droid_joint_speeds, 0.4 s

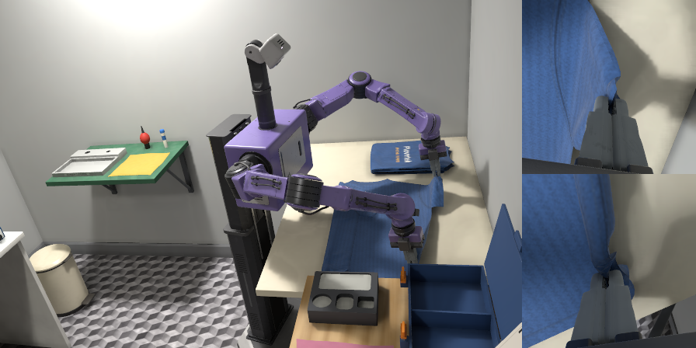R joints 105 28 52 91 81 62 -50, 560 -134 59, 16 3 -99, 99 2 16, 4. L joints 116 57 49 94 -61 -76 -25, 556 350 120, 13 3 -99, 97 20 14, 5. Torso joints 738. Base. Camera 825 -1363 1068, -47 76 -45, 88 44 -17

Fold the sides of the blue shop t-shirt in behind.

[0.10, 0.12, -0.07, 0.28, -0.17, -0.12, -0.05, 0.94, 0.25, 0.25, -0.10, 0.42, -0.15, -0.08, 0.22, 0.93, 0.000, 0.000, 0.000, 0.000]
